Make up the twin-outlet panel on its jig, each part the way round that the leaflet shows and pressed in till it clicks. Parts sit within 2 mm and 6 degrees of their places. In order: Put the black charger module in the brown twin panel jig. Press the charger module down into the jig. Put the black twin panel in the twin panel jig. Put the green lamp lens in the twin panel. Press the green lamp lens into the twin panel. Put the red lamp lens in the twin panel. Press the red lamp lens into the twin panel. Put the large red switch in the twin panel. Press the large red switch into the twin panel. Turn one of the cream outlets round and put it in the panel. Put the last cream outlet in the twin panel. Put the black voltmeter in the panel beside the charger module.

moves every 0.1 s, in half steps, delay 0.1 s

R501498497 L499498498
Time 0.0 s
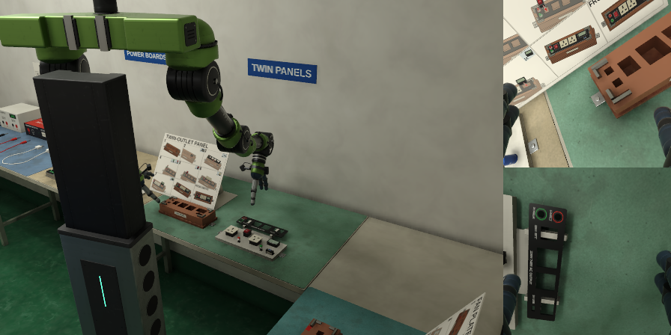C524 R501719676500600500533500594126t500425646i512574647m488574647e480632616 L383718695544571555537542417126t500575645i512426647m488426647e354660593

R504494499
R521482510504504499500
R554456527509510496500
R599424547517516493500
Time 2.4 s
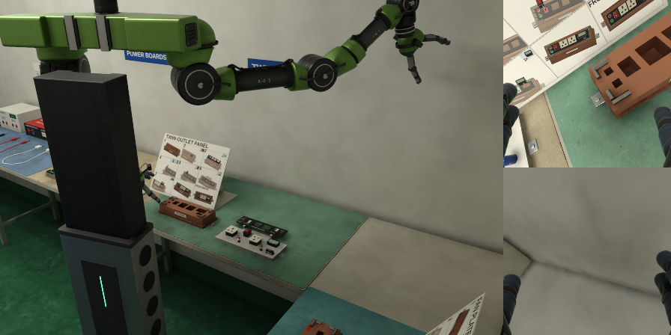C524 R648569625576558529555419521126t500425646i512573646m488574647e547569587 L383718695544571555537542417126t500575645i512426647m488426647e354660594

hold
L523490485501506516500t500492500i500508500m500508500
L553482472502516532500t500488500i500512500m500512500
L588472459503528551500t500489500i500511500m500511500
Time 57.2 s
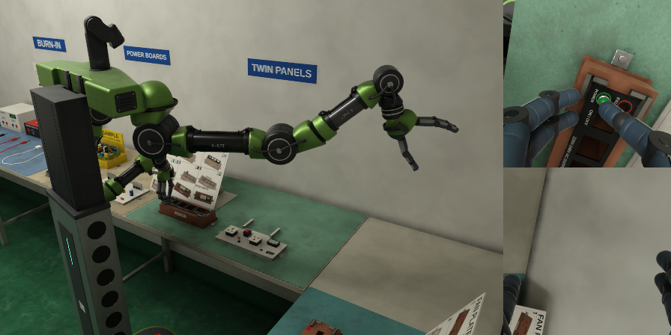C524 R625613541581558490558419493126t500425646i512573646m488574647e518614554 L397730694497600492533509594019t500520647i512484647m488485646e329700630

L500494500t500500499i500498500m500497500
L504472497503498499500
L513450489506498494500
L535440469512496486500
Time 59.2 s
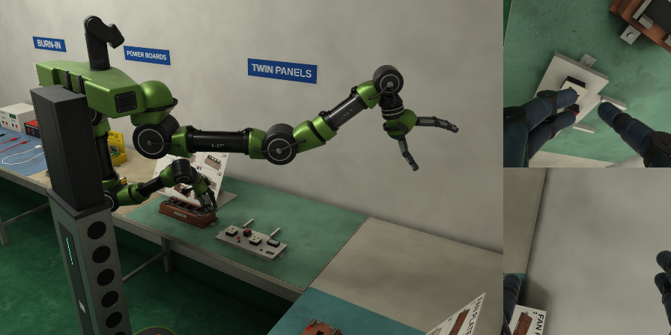C524 R625613541581558490558419493126t500425646i512573646m488574647e518614554 L459718644538593499512496599020t500519645i512482647m488482646e363703644

L603512424490496535500
L591524433492496539500
L574538444496496541500
L550550463498496538500
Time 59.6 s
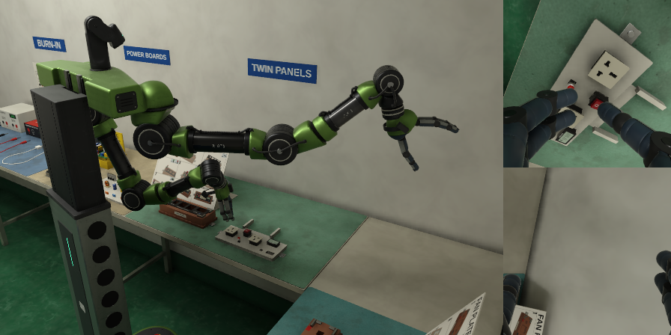C524 R625613541581558490558419493126t500425646i512573646m488574647e518614554 L476722631517598495509504600020t500519645i512482647m488482646e389695637

L529556477500498530500
L512550491499500518500
L502538496501500507500
L497522501
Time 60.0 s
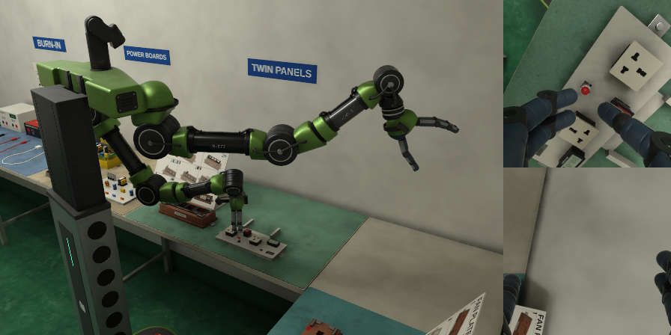C524 R625613541581558490558419493126t500425646i512573646m488574647e518614554 L481731627500600495507505600020t500519645i512482647m488482646e398690634

hold
hold
hold
L498524499
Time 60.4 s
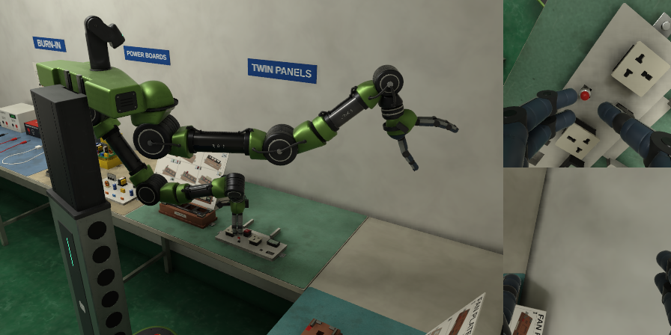C524 R625613541581558490558419493126t500425646i512573646m488574647e518614554 L481733627500600495507505600020t500519645i512482647m488482646e397690634

L498548499
L496552500
L496536500
L497518501
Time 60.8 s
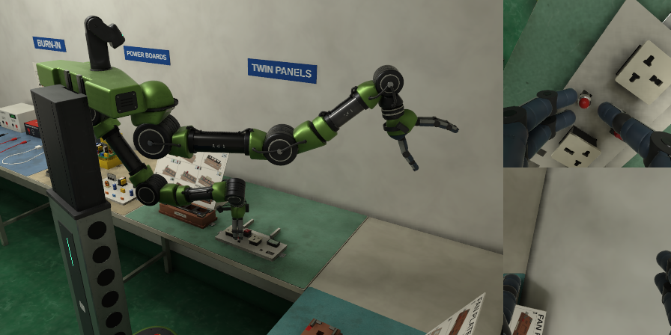C524 R625613541581558490558419493126t500425646i512573646m488574647e518614554 L481739627499600495507505600020t500519645i512482647m488482646e397690634

hold
hold
hold
Lt500493501i500506500m500505501
hold
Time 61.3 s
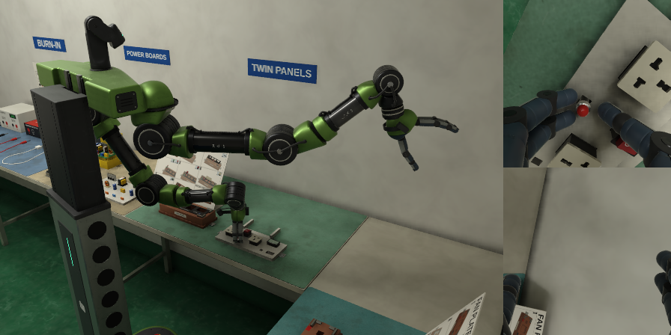C524 R625613541581558490558419493126t500425646i512573646m488574647e518614554 L481741627500600495507505600020t500519645i512482647m488482646e396690635

Lt500493500i500506500m500505501
Lt500495499i500505499m500506499
Lm500504499
Lt500497499i500502500
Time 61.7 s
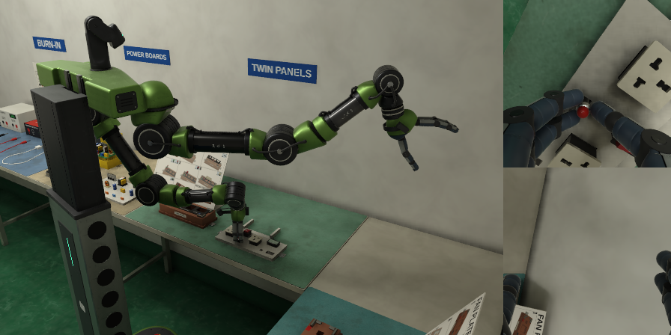C524 R625613541581558490558419493126t500425646i512573646m488574647e518614554 L481741627500600495507505600007t500512646i512488647m488487647e396690635

Lt500495499i500502500m500505499
Lt500493499i500503500m500506499
Lt500492498i500505499m500508498
Lt500492498m500508498
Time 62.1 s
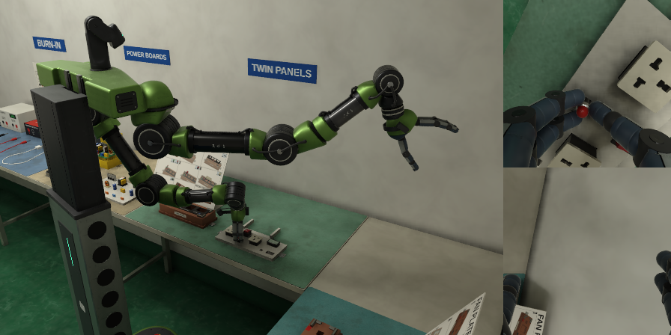C524 R625613541581558490558419493126t500425646i512573646m488574647e518614554 L481741627500600495507505600004t500510646i512489647m488489647e396690635

Lt500492497i500506498m500509497
Lt500493496i500507497m500509496
hold
hold
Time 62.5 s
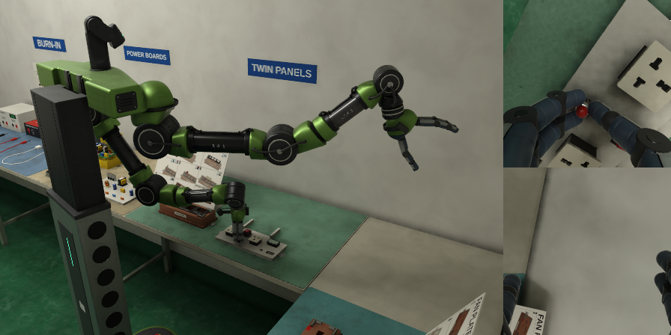C524 R625613541581558490558419493126t500425646i512573646m488574647e518614554 L481741627500600495507505600002t500509646i512491647m488490647e396690635

L497484501
L496466500
L495438502498500495500
L491416504500500488500
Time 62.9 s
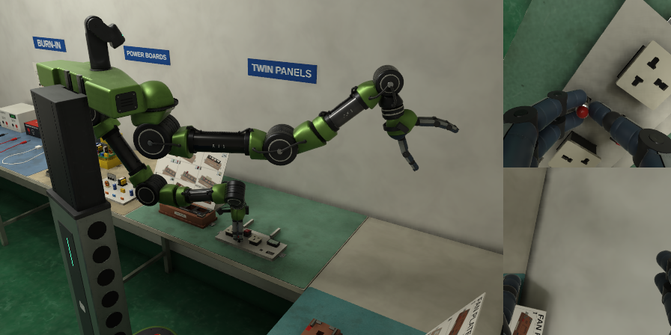C524 R625613541581558490558419493126t500425646i512573646m488574647e518614554 L481739627500600495507505600002t500510646i512491647m488490647e396690635

L477408517499498477500
L459412533499498465500
L432432554502498458500
L413448571505498457500
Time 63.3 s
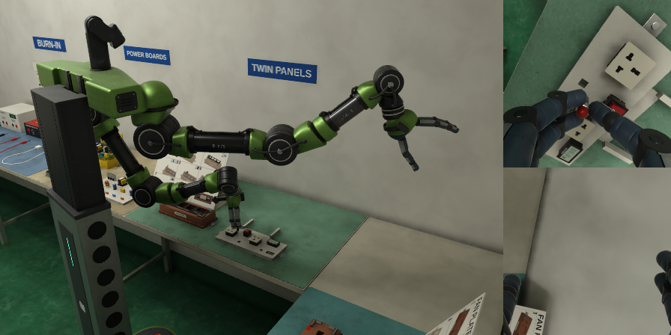C524 R625613541581558490558419493126t500425646i512573646m488574647e518614554 L478723631515599494507505600002t500510646i512491647m488490647e386696638

L400470584509498459500
L395484589511498463500
L394496590514498466500
L394498590516498475500
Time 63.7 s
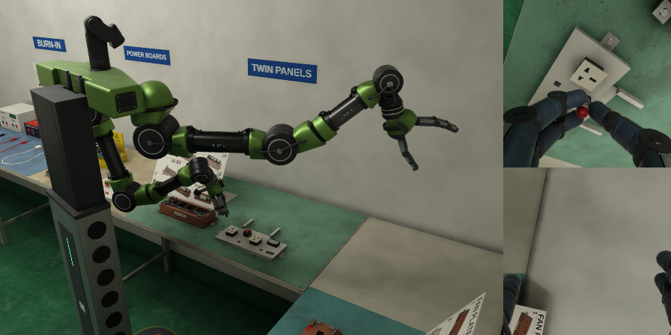C524 R625613541581558490558419493126t500425646i512573646m488574647e518614554 L463718645538593498506499600002t500510646i512491647m488490647e359703645

L396500591516496484500
L398500590516496495500
L398500590515496501500
L399500589514496508500
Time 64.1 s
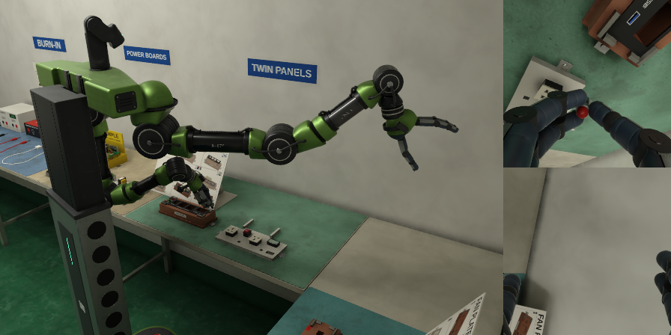C524 R625613541581558490558419493126t500425646i512573646m488574647e518614554 L448718659546588506505491600002t500510646i512491647m488490647e342703648

L399498589512496516500
L401498590508496523500
L403498591501498532500
L406498590493498537500
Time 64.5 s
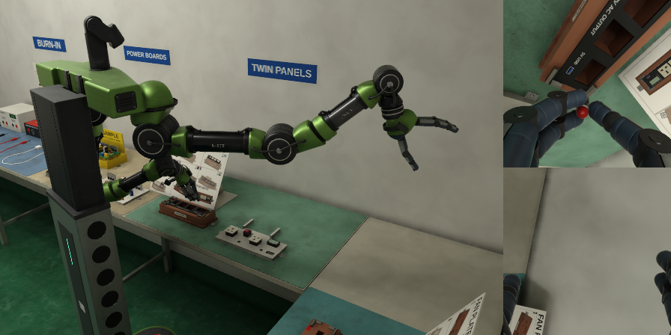C524 R625613541581558490558419493126t500425646i512573646m488574647e518614554 L429718677537592513504484599002t500509646i512491647m488490647e327701644

L409500587485500540500
L411502584478500540500
L413508585475502537500
L414518583473502533500
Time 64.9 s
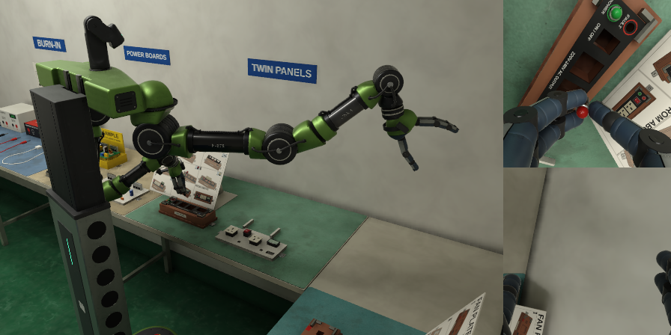C524 R625613541581558490558419493126t500425646i512573646m488574647e518614554 L414719692515599504506495600002t500509646i512491647m488490647e335702639

L429532568478502524500
L448542549483500518500
L470544527
L487536511497500505500
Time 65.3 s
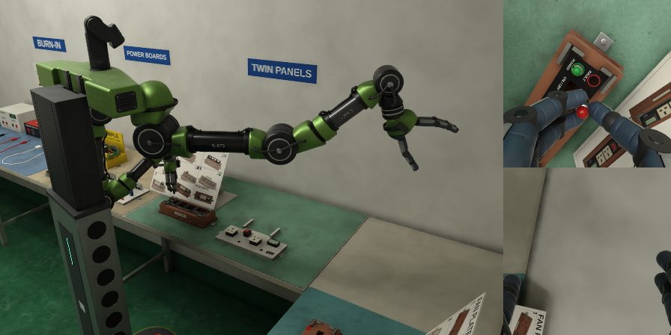C524 R625613541581558490558419493126t500425646i512573646m488574647e518614554 L402724703501600491507508599002t500509646i512491647m488490647e341703639

L495524502
hold
hold
hold
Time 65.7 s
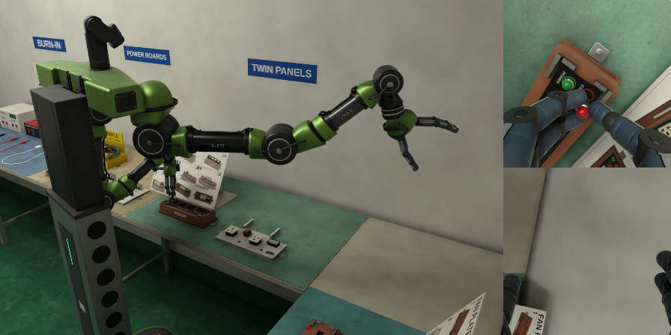C524 R625613541581558490558419493126t500425646i512573646m488574647e518614554 L402728704499600491507509599002t500509646i512491647m488490647e340703639

hold
L497504501502500496500
L497508501501500494500
L496510500
L496510500
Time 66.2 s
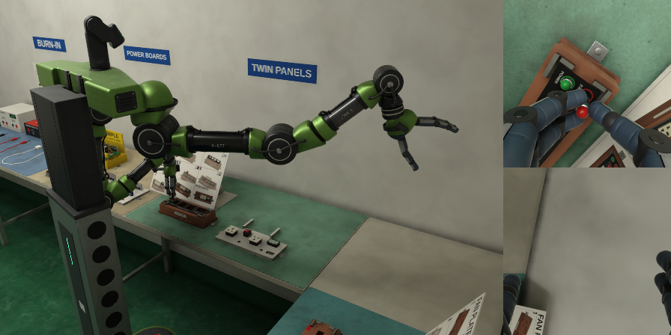C524 R625613541581558490558419493126t500425646i512573646m488574647e518614554 L402729704501600491507509599002t500509646i512491647m488490647e340703638

hold
L497506501
hold
L498504499
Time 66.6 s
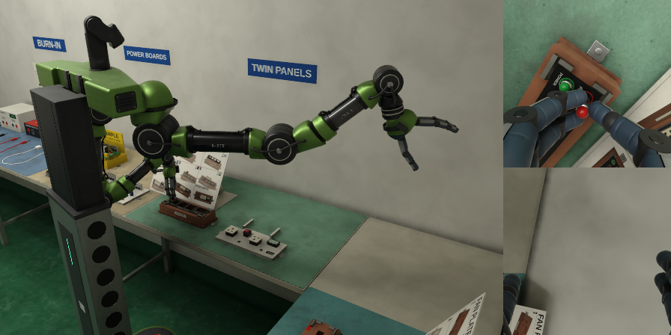C524 R625613541581558490558419493126t500425646i512573646m488574647e518614554 L402730704502600491507509599002t500509646i512491647m488490647e339703637

hold
L497502501
L497502501
L497504501
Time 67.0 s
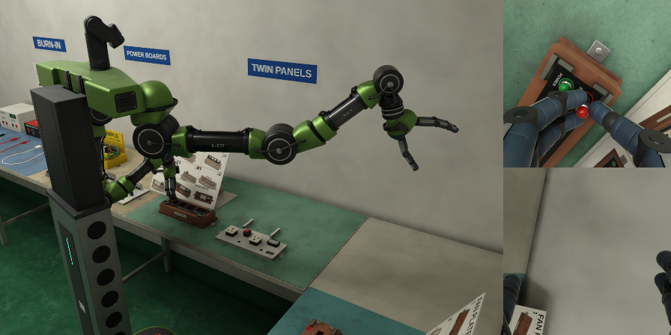C524 R625613541581558490558419493126t500425646i512573646m488574647e518614554 L402731704502600491507509599002t500509646i512491647m488490647e339703637

L497504501
L497506501
hold
hold
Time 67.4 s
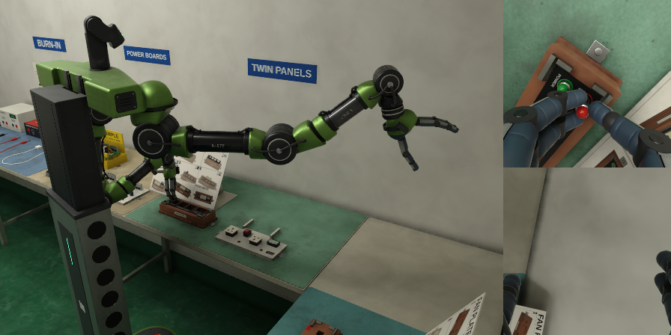C524 R625613541581558490558419493126t500425646i512573646m488574647e518614554 L402732704502600491507509599002t500509646i512491647m488490647e338703637

hold
L498500499t500499500i500499500m500500499
Lt500499500m500500499
Lt500501500m500501500
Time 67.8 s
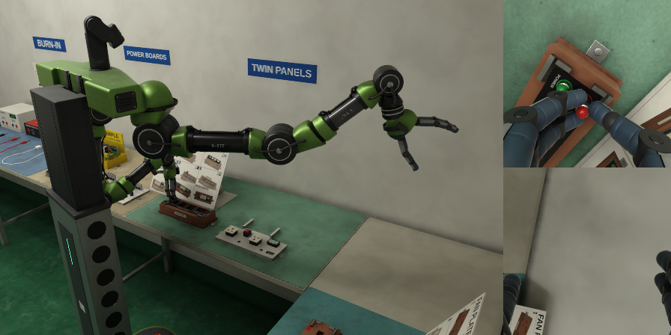C524 R625613541581558490558419493126t500425646i512573646m488574647e518614554 L402732704502600491507509599003t500510646i512490647m488489647e338702637

Lt500501500i500499500m500499500
Lt500503500i500498500m500498500
Lt500504500i500496500m500496500
Lt500506500i500494500m500495500
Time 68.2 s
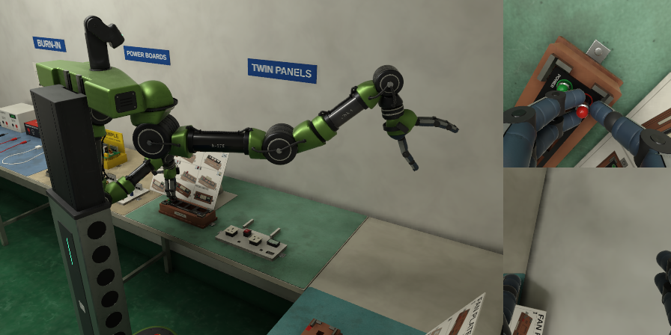C524 R625613541581558490558419493126t500425646i512573646m488574647e518614554 L402732704502600491507509599007t500512646i512489647m488487647e338702637

Lt500505500i500496500m500497500
Lt500505500
Lt500503499
Lm500501499
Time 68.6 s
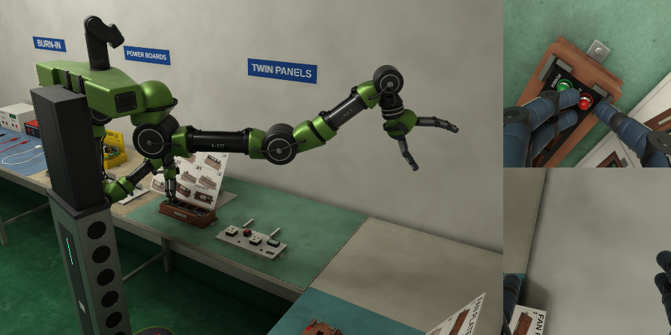C524 R625613541581558490558419493126t500425646i512573646m488574647e518614554 L402732704502600491507508599016t500517646i512484647m488484647e338702637

L496486500
L496464500t500499501
L497458489490500501500t500498500
L498470474477500505500t500498500
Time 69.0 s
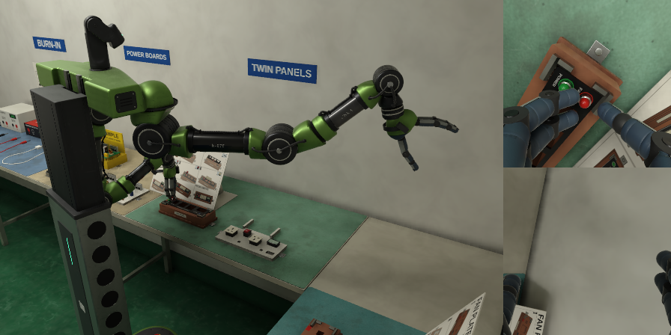C524 R625613541581558490558419493126t500425646i512573646m488574647e518614554 L401730704502600491507508599017t500519645i512484647m488485646e339703637

L498494470476500507500
L499514481484500505500
L498526492
L496528498
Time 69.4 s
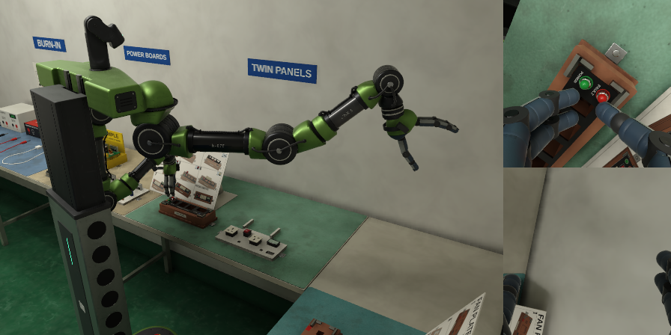C524 R625613541581558490558419493126t500425646i512573646m488574647e518614554 L402728700499598480507520598015t500517645i512484647m488485646e342703640

L496526498
L496522498
L496522498
Lt500502502
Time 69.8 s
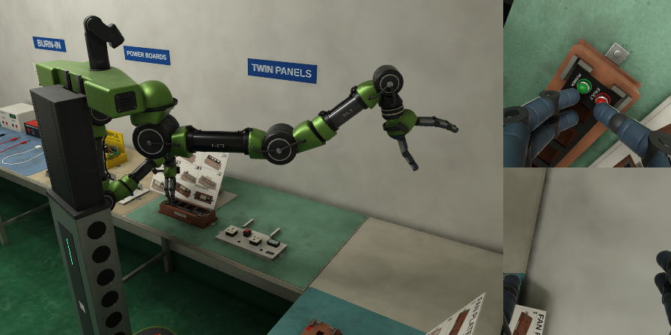C524 R625613541581558490558419493126t500425646i512573646m488574647e518614554 L402730700499598481507519598013t500515644i512484647m488485646e341703639

L497506494t500503503
L497490494t500505504
L497486494
Lt500504503
